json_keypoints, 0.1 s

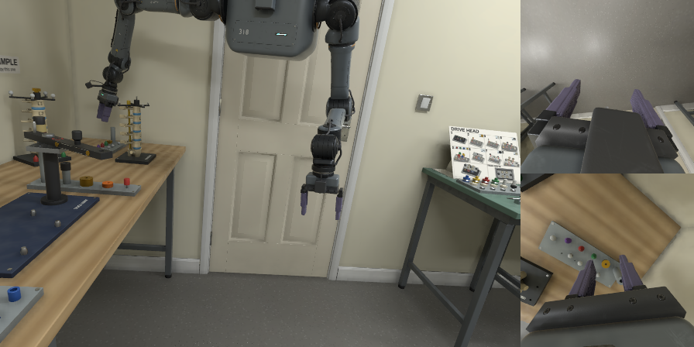R -22 -797 963, 15 -20 -97, -42 -90 12, 44. L 272 301 842, 0 11 -99, -5 -99 -11, 94. Base. Camera 1177 339 1213, -92 -25 -29, -29 95 11
{"right": {"points": [-39.4, -773.4, 1079.1, -8.1, -768.2, 959.1, -35.1, -825.7, 966.6]}, "left": {"points": [271.7, 288.4, 960.9, 269.2, 244.5, 835.5, 275.0, 357.7, 847.6]}, "base": [0.0, 0.0, 0.000]}

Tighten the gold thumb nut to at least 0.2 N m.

{"right": {"points": [-43.3, -778.6, 1058.7, -22.0, -762.2, 937.5, -41.8, -822.8, 942.7]}, "left": {"points": [271.6, 288.5, 960.7, 269.1, 244.5, 835.3, 274.9, 357.8, 847.4]}, "base": [0.1, 0.0, 0.000]}
